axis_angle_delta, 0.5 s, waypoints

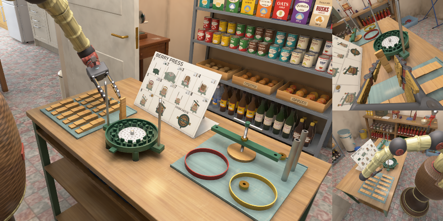R 559 326 131, 23 -82 -52, -96 -11 -26, 41. Base. Camera 314 -772 678, 37 79 -48, 91 -40 4

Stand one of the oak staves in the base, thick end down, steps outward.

position: 1.1 -1.7 4.0; rotation: 0.74 -0.16 -0.65 41.8; gripper: 2.4
base: 0.0 0.0 0.0
